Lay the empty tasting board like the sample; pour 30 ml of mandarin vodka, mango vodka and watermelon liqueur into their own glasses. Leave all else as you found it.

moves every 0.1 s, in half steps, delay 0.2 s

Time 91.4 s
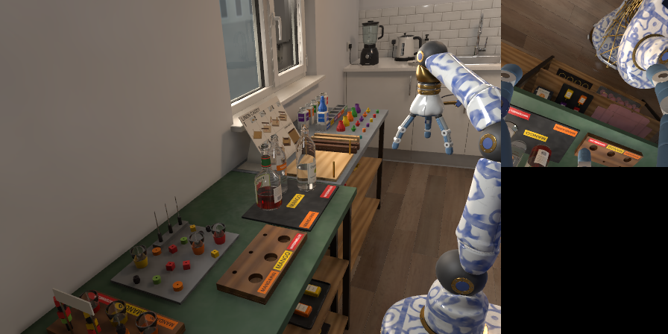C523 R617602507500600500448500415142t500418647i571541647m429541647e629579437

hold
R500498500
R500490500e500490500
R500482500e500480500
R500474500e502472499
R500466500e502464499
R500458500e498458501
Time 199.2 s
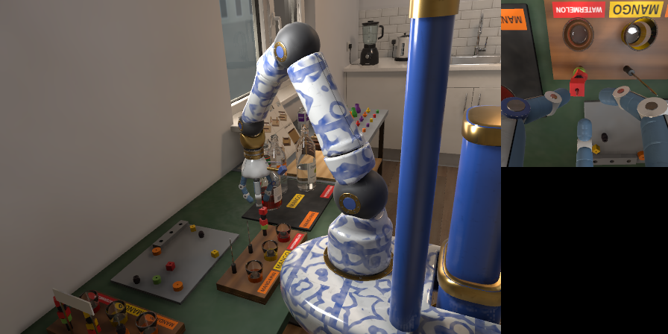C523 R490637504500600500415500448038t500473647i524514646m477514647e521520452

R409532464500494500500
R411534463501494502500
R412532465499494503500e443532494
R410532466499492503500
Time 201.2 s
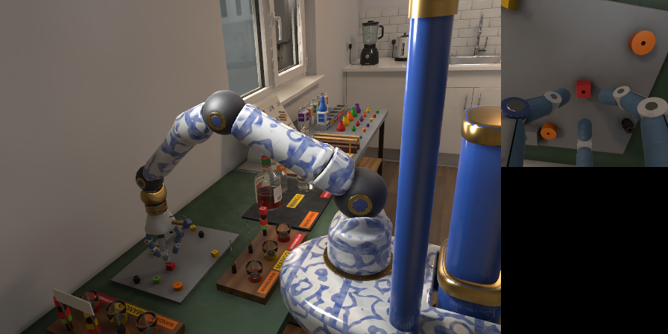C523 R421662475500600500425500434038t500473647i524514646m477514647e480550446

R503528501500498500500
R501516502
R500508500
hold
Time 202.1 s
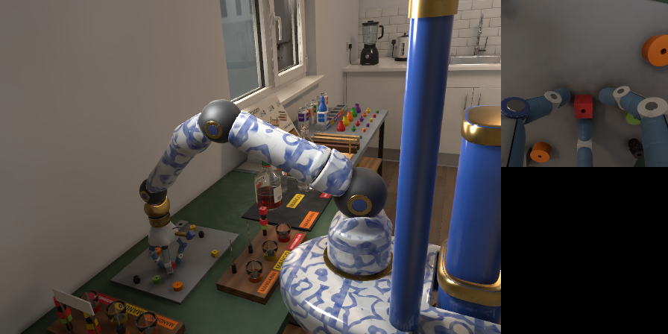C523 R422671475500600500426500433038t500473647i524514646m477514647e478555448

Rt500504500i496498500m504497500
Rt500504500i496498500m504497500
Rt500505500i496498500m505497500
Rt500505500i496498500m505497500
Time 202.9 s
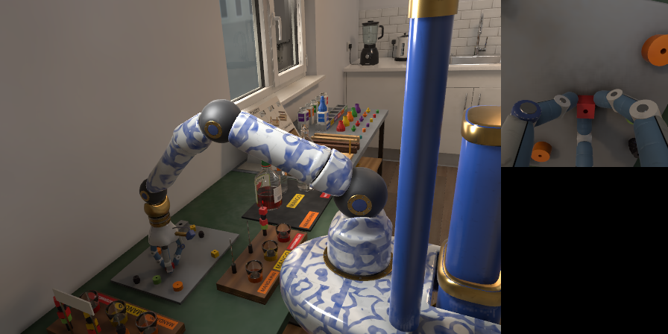C523 R422670475500600500426500433021t500483647i518511647m484509648e478555448

R511462502500502500500
R532446506500504500500i495498498m504498498
R563444510500506500500e542438492
R585446513500508500500e554430490
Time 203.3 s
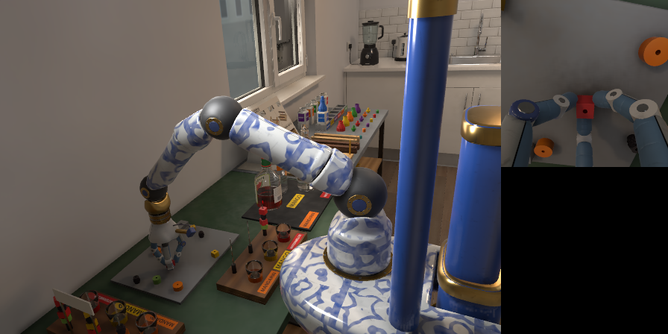C523 R423667475500600500426500433020t500483646i517509646m485508646e479552447

R593448512499508498500
R594450514499510498500
R593452512497510499500
R595452511497508499500
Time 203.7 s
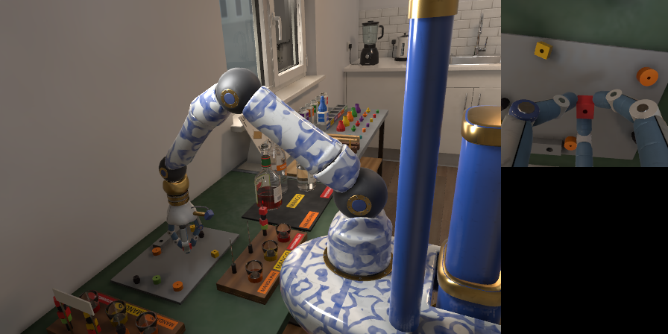C523 R439655478499600501422500437020t500483646i517510646m485508646e491537446

R596452513499508498500
R596452513499510498500
R594454514499510496500
R585458513499508496500
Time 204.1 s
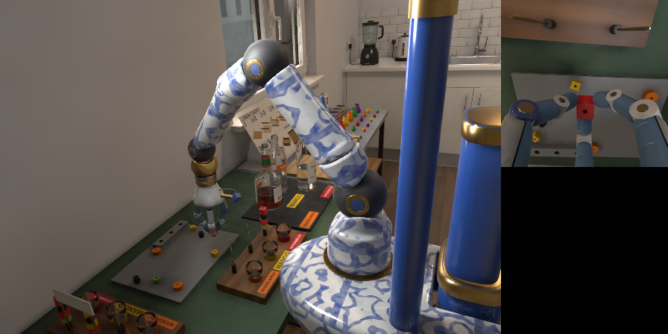C523 R460644481499600500418499442020t500483646i517510646m485508646e507525445

R571464509499506498500
R546476505
R520490504499502498500
hold
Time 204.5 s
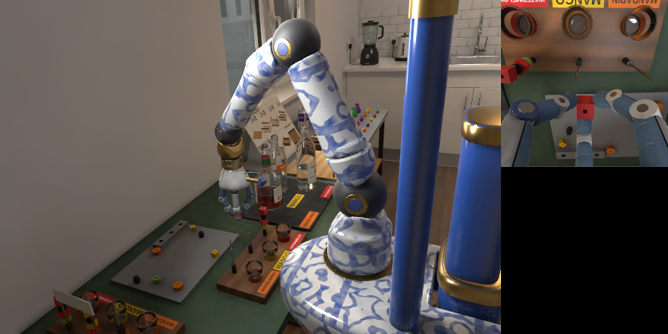C523 R478635484499600500415499448020t500483646i517510646m485508646e521517442

hold
hold
R509508497
R516518492
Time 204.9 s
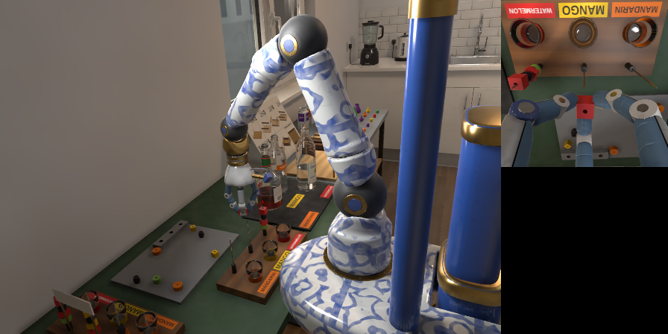C523 R481634485500600500414500448020t500483646i517510646m485508646e523516441

R511518494
R504514499
R500516500
R500518500
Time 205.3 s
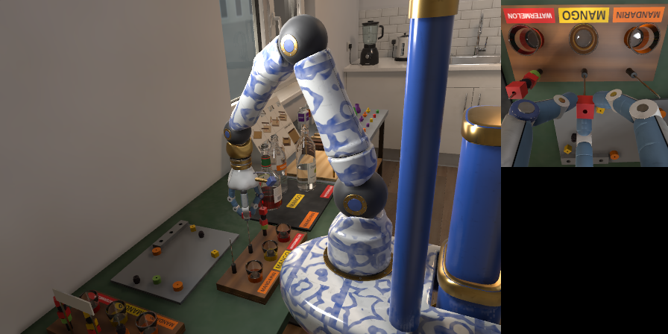C523 R483637484500600500414500448020t500483646i517510646m485508646e523517442

R501526502
R501532502
R500542500
R500552500
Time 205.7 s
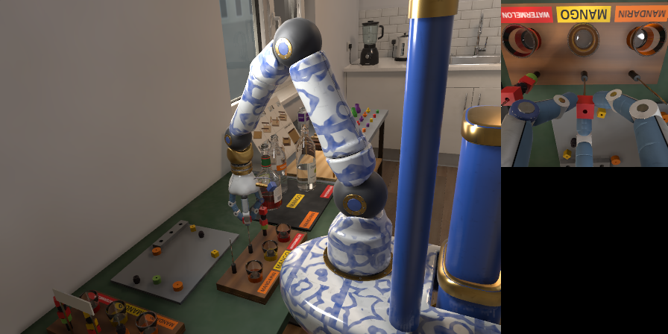C523 R483641484500600500414500448020t500483646i517510646m485508646e520518444

R500554500
R500552500
R500546500
R500536500
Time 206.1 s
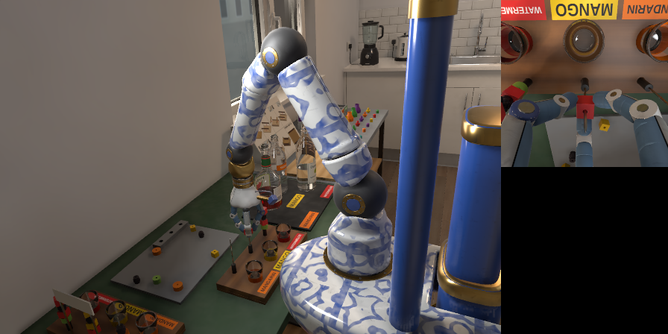C523 R483652484500600499414500449020t500483646i517510646m485508646e513522449

R500518500
hold
Rt500504498i496497498
hold
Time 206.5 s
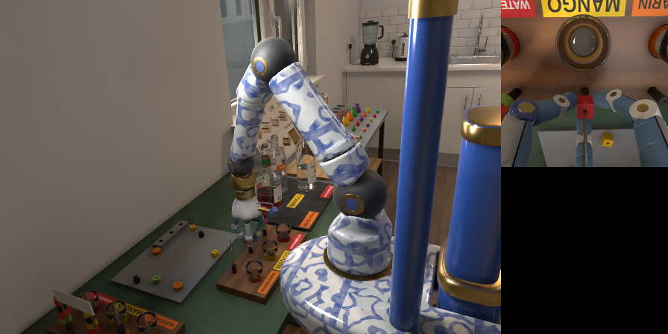C523 R483660484500600499414500448020t500483646i517510646m485508646e509526453

Rt500503499i497497499m503499499
Rt500501500i499499500m501499500
Rt500499500i500501500m499500500
Rt500498500i501501500m499500500
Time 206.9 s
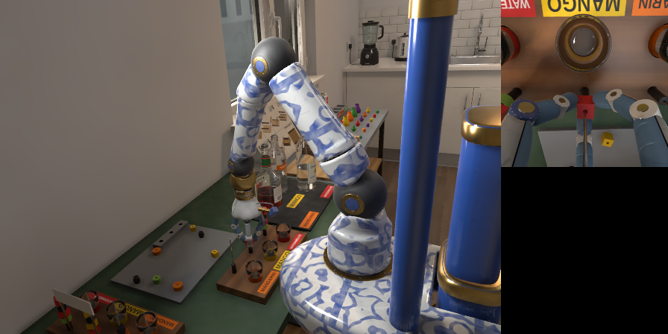C523 R483660484500600500414500448020t500483646i517510646m485508646e509526453

Rt500498500i502501500m498501500
Rt500497500m498502500
Rt500494500i505503500m495503500
Ri503502500m495503500
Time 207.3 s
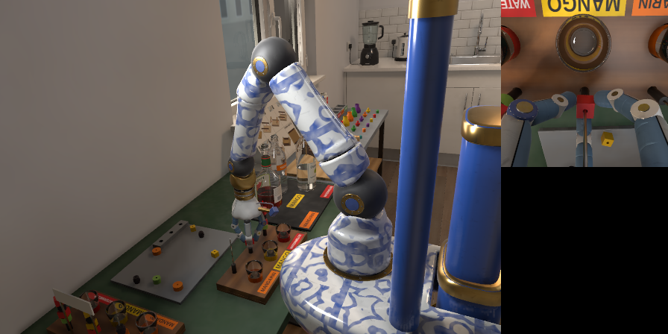C523 R483660484500600500414500448024t500481646i519511647m483509647e509526453

Rt500496500
hold
Rm499501500
R500498500
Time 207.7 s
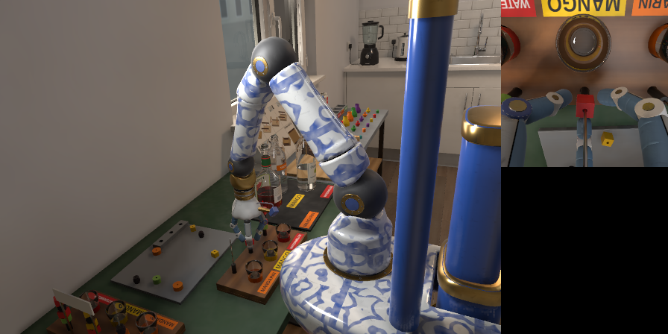C523 R483660484500600500414500448034t500475647i522513647m479512647e509526453

R500490500
R500468500
R500442500e527472463
R500416500
R494406500
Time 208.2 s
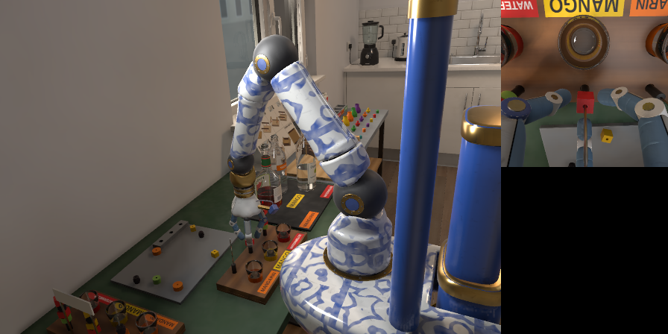C523 R483656484500600500414500448035t500474647i522513647m478513647e511524451

R467434503500506500500
R433472508499510498500
R413516511499514498500
R410546510500516500500
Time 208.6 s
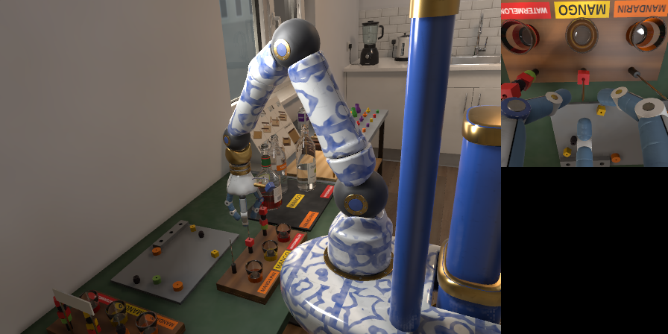C523 R480639484499600500413499450035t500474647i522513647m478513647e519518443

R419566509501518502500
R429578508501518502500
R453576506501514502500
R478564503501512502500
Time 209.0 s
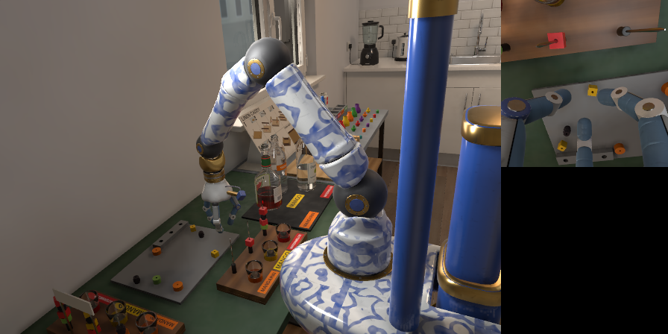C523 R461647486501600500408500461035t500474647i522513647m478513647e503527447

R492538501
hold
hold
hold
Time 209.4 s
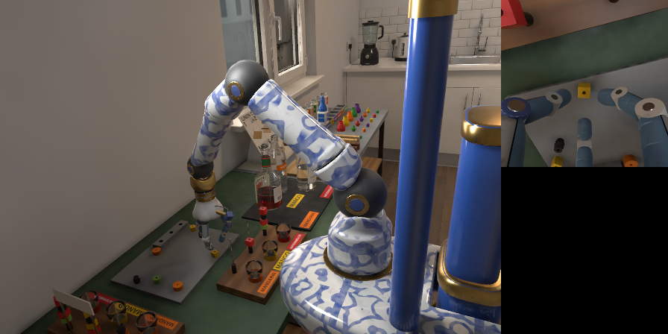C523 R454661487500600500405500469035t500474647i522513647m478513647e493536450

R503514501500502500500
R503530501500504500500
R500536500500506500500
R500536500500506500500
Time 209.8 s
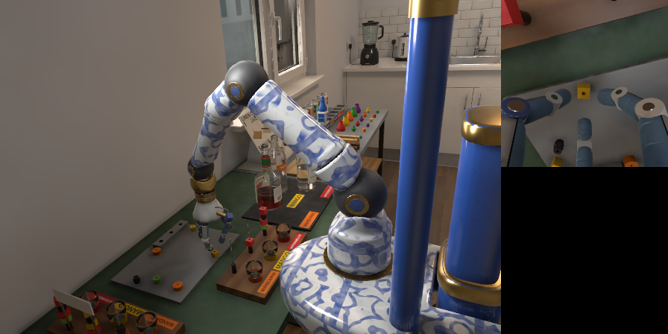C523 R455662487500600500405500469035t500474647i522513647m478513647e493537451

R500528500
R500516500500502500500
R502508499
hold
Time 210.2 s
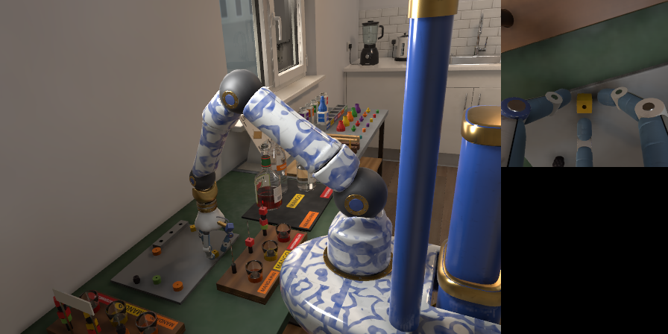C523 R455669487500600500404500473035t500474647i522513647m478513647e490541453

hold
hold
Rt500505500i495497500m505497500
hold
Rt500505500i495497500m505497500
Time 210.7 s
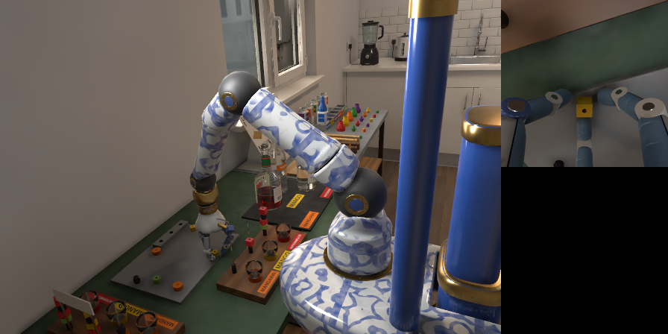C523 R455670487500600500404500473035t500474647i522513647m478513647e489542453

Rt500505500i495497500m505497500
Rt500505500i495497500m505497500
Rt500505500i495497500m505497500
Rt500501499i497498498m503499498
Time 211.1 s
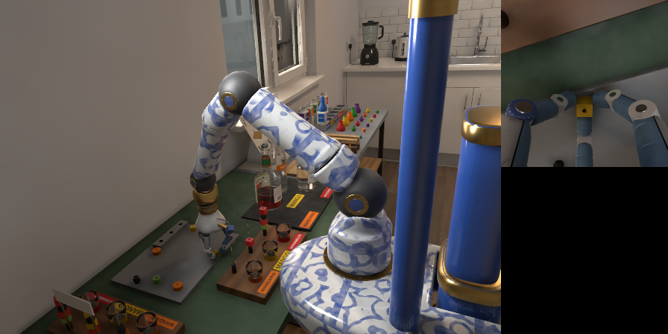C523 R455670487500600500404500473021t500481647i516509647m484509647e489542453

Rt500504498i493496496m507496496
R500486500
R502460499i494497497m505497497e512478481
R512438498500496500500
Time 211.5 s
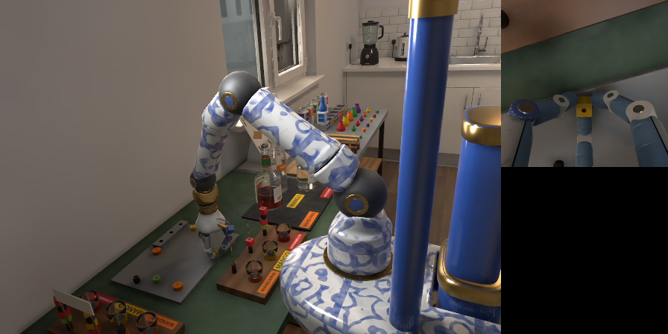C523 R455670487500600500404500473018t500482647i514508647m485508647e489542453

R528422496500488500500t500504498m505497498
R545416497500482500500
R560422496500480500500
R570428495499480498500
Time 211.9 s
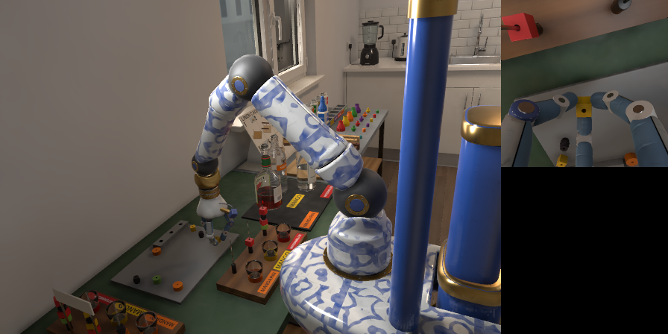C523 R459655486500600500405500468018t500483646i514508647m485508646e496533449

R574430493499480498500
R569440493499482498500
R557452495499484498500
R537468498499490498500
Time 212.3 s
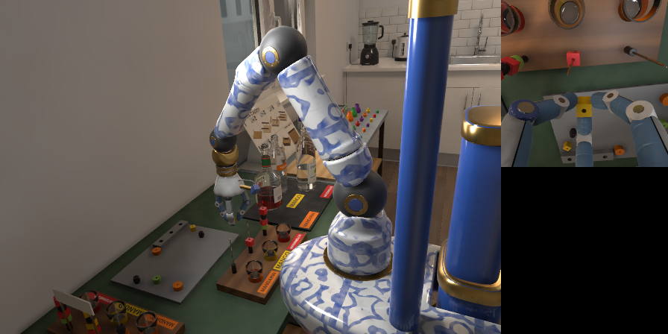C523 R474639485499600500411499454018t500483646i514508647m485508647e514521444

R515486499499496498500
hold
R500500500
hold
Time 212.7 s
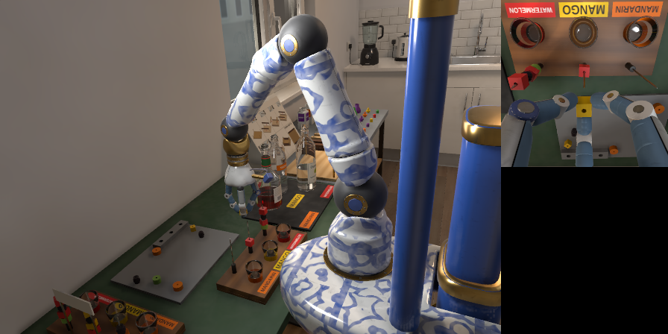C523 R481634485500600500414500448018t500483646i514508647m485508647e523516441

R506506498
R514514493
R514516493
R507514495
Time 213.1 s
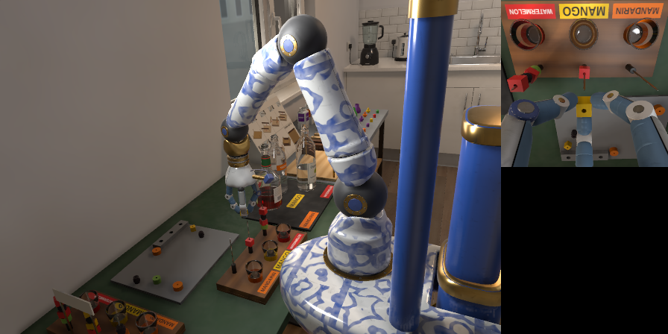C523 R482635484500600500414500448018t500483646i514508647m485508647e523516441

R501514497
R500516500
R500520500
R500524500
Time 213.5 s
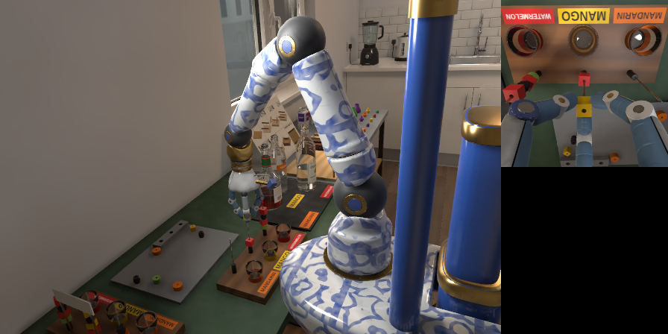C523 R483638483500600500414500448018t500483646i514508647m485508647e522517442

R500530500
R500536500
R501540502
R501540502
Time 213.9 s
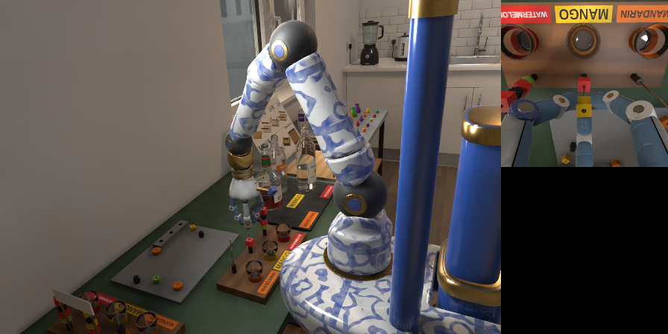C523 R483644483500600500414500448018t500483646i514508647m485508647e519519444

R500538500
R500532500
R500520500i496496497
R500508500
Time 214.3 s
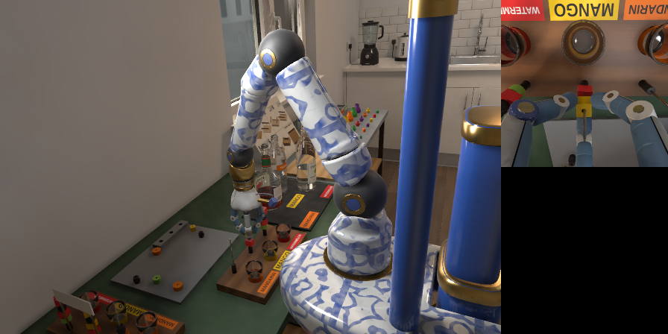C523 R483653484500600500414500448018t500483646i514508647m485508647e513522449

hold
hold
Rt500502499i497499499m502498499
Rt500501500i499500500m499500500
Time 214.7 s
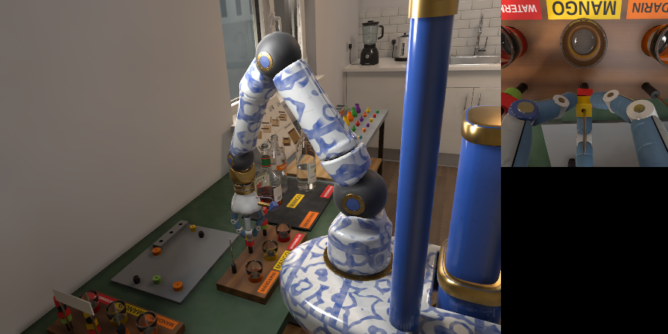C523 R483655484500600500414500448018t500482646i515507646m486508647e511524450

Rt500499500i501501500
Rt500498500i502501500m499501500
Rt500498500i502501500m498501500
Rt500497500i503501500m497502500
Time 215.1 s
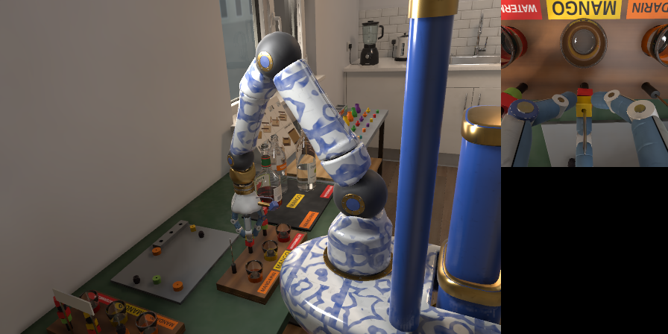C523 R483655484500600500414500448020t500481647i516509647m484509647e511524450

Rt500496500i505503500m495503500
hold
hold
Rt500499500i501501500
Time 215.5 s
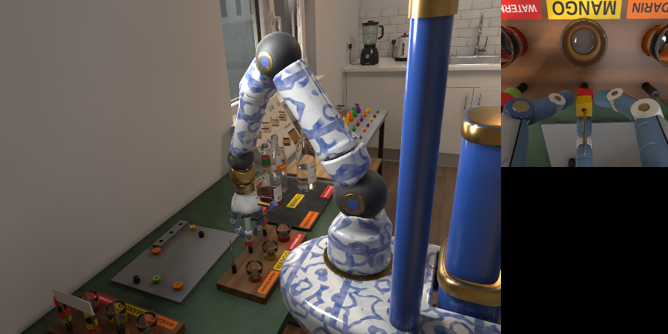C523 R483655484500600500414500448029t500477647i519511646m481511647e511524450

R500498500
R500496500
R500480500
R500456500
R494436502
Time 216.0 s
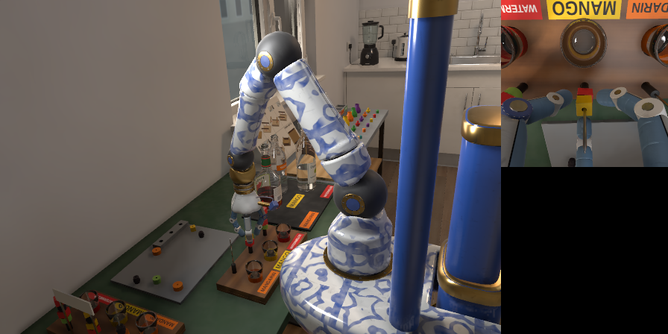C523 R483655484500600500414500448032t500476647i521512647m479512647e512523450

R486424509
R467448526e502496487
R441496548
R424532560
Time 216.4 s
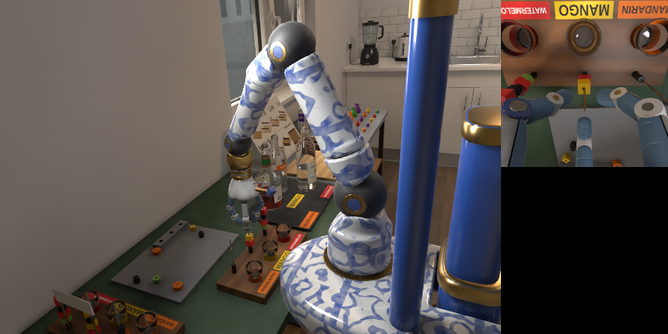C523 R482642484500600500414500448032t500476647i521512647m479512647e519518444

R422544561
R422546561
R422546561
R422548561
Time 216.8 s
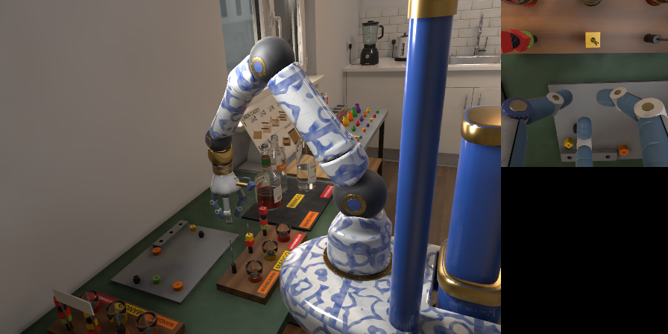C523 R467645496501600499414500448032t500476647i521512647m479512647e506527451

R422548561503498501500
R429542557
R444534545
R462524530
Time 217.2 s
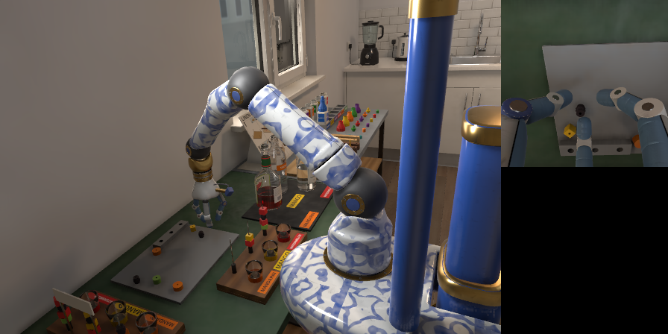C523 R449655509501600499415501448032t500476647i521512647m479512647e493543462

R481512513
hold
hold
R500516500
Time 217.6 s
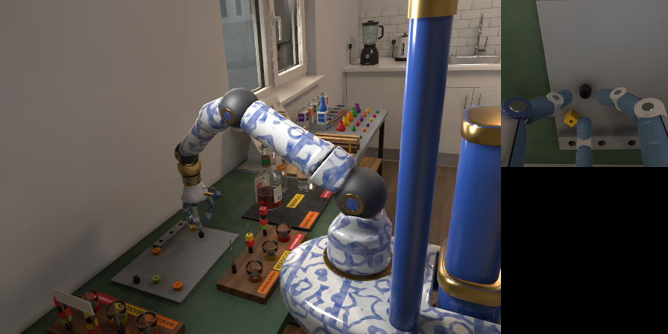C523 R440660516501600500415501448032t500476647i521512647m479512647e488553467

R498534501
R498540501e486524503
R500538500
R499528498
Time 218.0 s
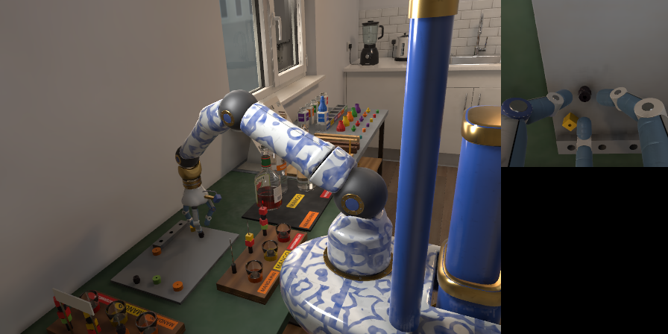C523 R440664516500600500415500448032t500476647i521512647m479512647e487555467

R500518500
R500508500
hold
hold
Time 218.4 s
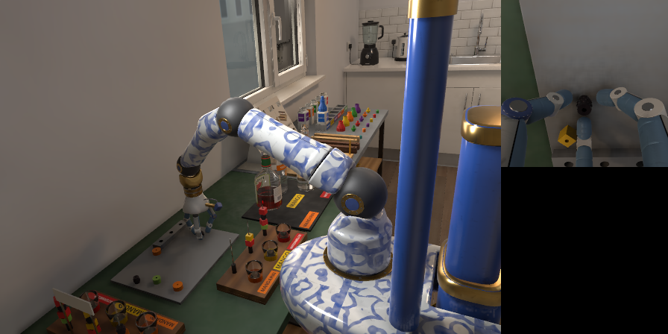C523 R440670516500600500415500448032t500476647i521512647m479512647e485559468

Rt500503500i498499500m503499500
Rt500505500i496498500m505498500
Rt500505500i496498500m505497500
Rt500505500i496498500m505497500
Rt500505500i496498500m505497500
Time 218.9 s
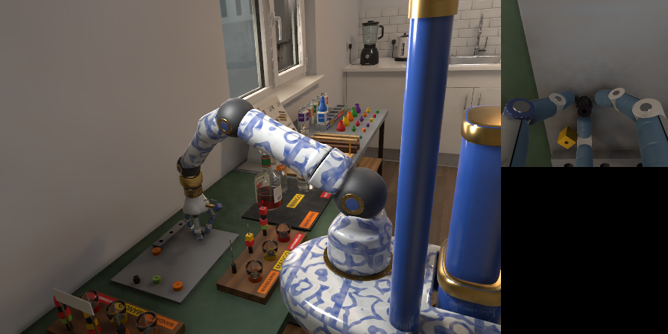C523 R440671516500600500415500448026t500479647i519511647m482511647e485559468

Rt500505500i496498500m505497500
Rt500505500i496498500m505497500
Rt500500499i498499500m501499499
Rt500503498i496497498m505497497
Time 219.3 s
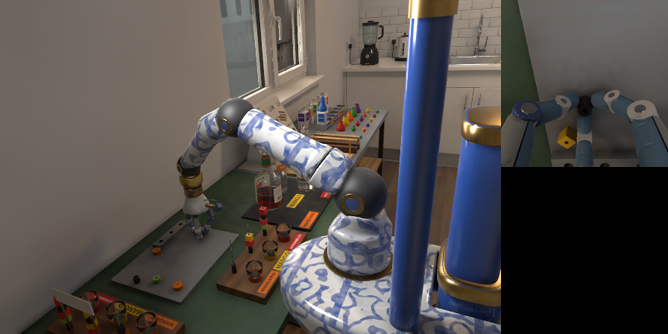C523 R440671516500600500415500448017t500484647i515509647m486508648e485559468

Rt500505497i494496496m507496495
R502496499m506496497
R505476496t500504499i496498498m505497498
R512456492i497499499m504497499
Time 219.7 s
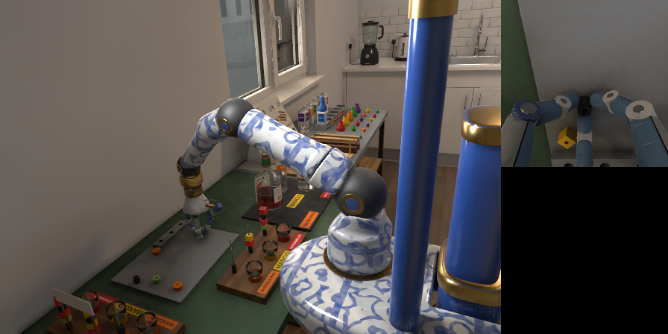C523 R440671516500600500415500448014t500485646i514508646m488507646e485559468

R530444477m504497498
R549444460
R561446451i497498498
R565448450t500504498i496497498
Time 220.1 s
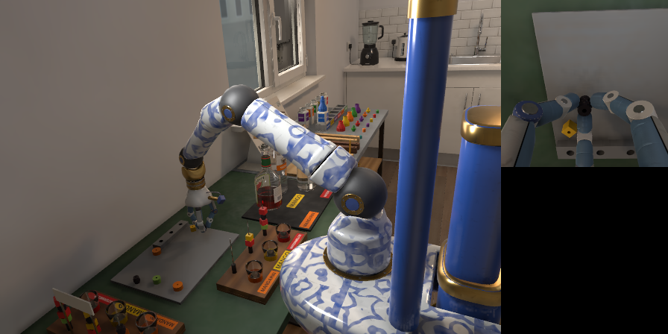C523 R445661512500600500415500448014t500485647i514508646m488507647e488551465

R565450450m505496497
R565452450497502499500i495497498
R565452450
R565450450
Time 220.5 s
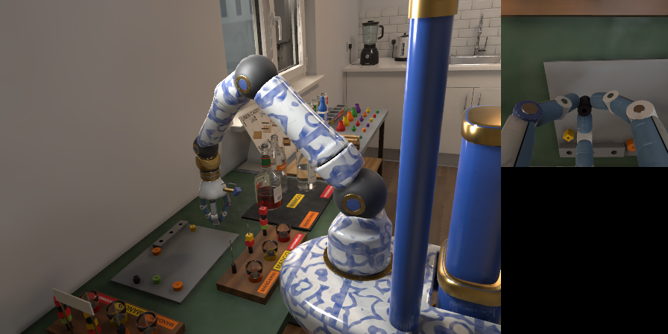C523 R459650501499600501415500448014t500485647i514508646m488507647e499534457

R565452450
R563454450
R555460458
R541468467
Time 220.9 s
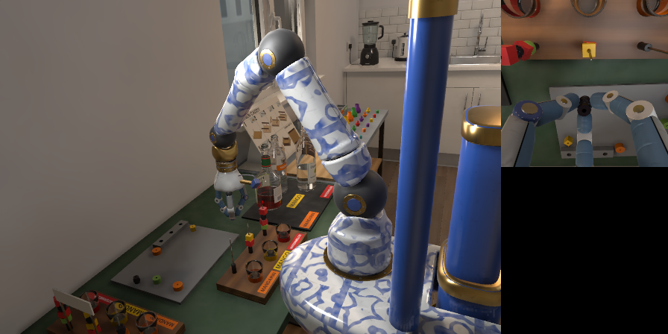C523 R473639490499600501414500448014t500485647i514508646m488507647e513522448

R521482482
hold
hold
hold
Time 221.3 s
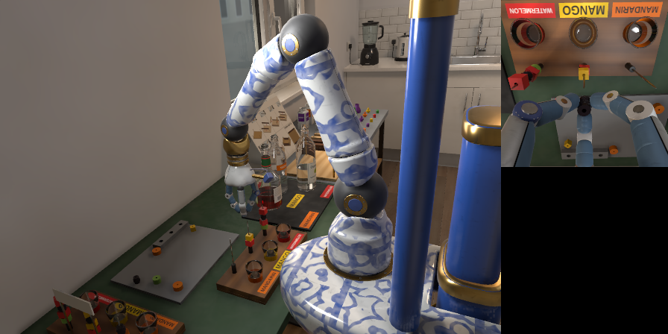C523 R481634485500600500414500448014t500485647i514508646m488507647e523516441

R508510497
R513518495
R509518495
R502516499
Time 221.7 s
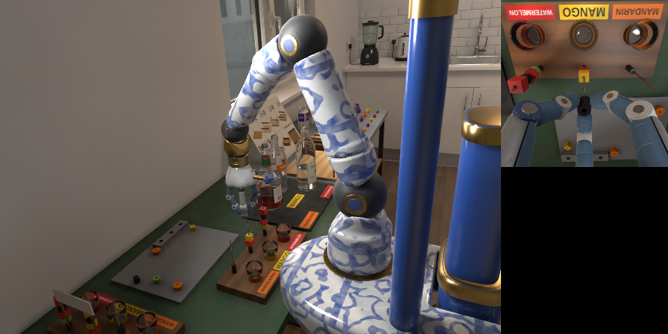C523 R482635484500600500414500448014t500485647i514508646m488507647e523516441

R500516500
R500516500
R500522500e482508502
R500528500
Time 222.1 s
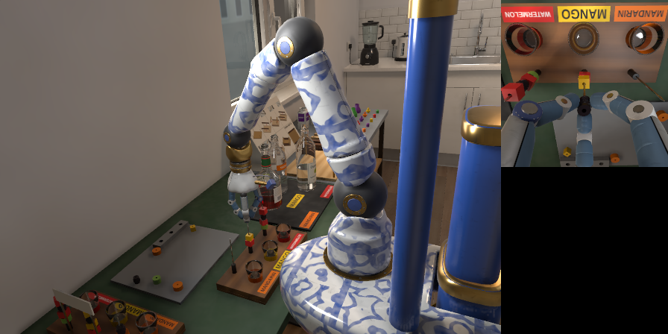C523 R483639484500600500414500448014t500485647i514508646m488507647e521517442

R500534500
R501538502
R500536500
R500528500
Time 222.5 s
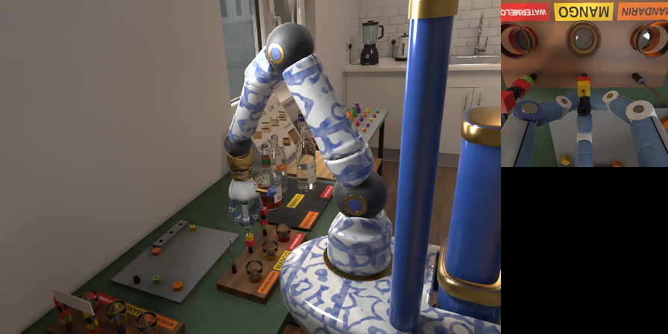C523 R483646484500600500414500448014t500485647i514508646m488507647e517520444

R500516500
hold
Rt500505498i496497498m504496498
hold
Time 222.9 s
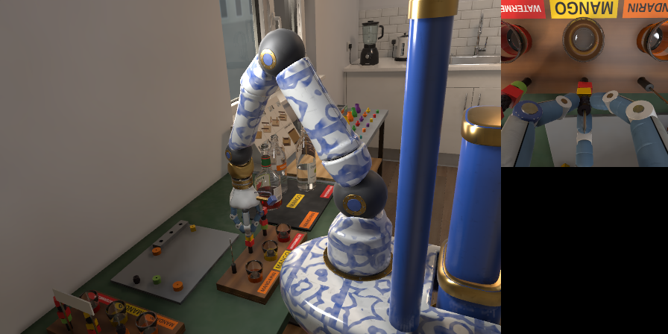C523 R482651484500600500414500448014t500485647i514508646m488507646e513522447

Rt500504498i497497498m503497498
Rt500501499i499499499m501499499
Rt500499500i501500500m500501500
R500498500t500499500i501501500m499501500
